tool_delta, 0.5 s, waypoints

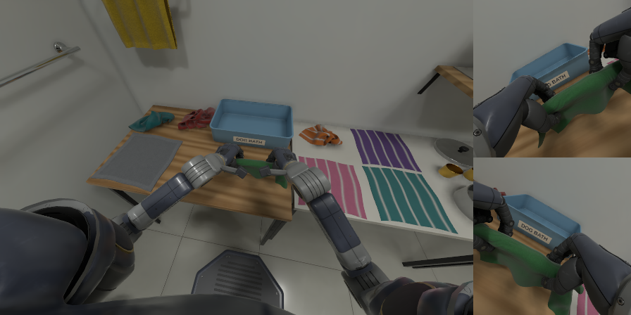R 129 495 353, -21 93 30, 10 -28 95, 18, tips 13 17 124, 26 55 127, 6 46 124, -10 43 56, -22 42 51. L 7 500 366, 30 93 21, -25 29 -92, 13, tips 16 -32 123, 23 -62 125, 6 -59 124, -10 -43 56, -22 -42 51. Base. Head 10 52. Camera 619, 0 79 62, 100 0 0

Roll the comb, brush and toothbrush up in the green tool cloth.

R504530466495500498485t502516498i496488496m499498498r500500501l500500500 L509470468504500501487t501494498i499503499m500501499r500500501l500500501 B500500500 E501499
